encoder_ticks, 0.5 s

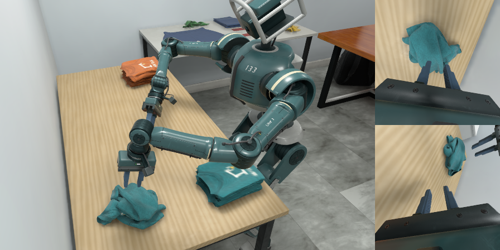R joints 85 46 -98 111 -113 33 -70, 509 -46 904, 44 62 -64, 36 53 76, 30. L joints 79 32 -66 64 -109 88 111, 635 239 915, 22 -7 -97, 97 -10 23, 32. Torso joints 334. Base. Camera 707 940 1619, -29 -77 -57, -94 35 0
3020,2572,937,3313,765,2419,1251,30,2941,2408,1301,2771,804,3053,3315,32,334,0,0,2048

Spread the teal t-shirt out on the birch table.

3020,2571,937,3312,765,2420,1251,30,2856,2566,1376,2881,914,3063,3415,32,334,0,0,2048
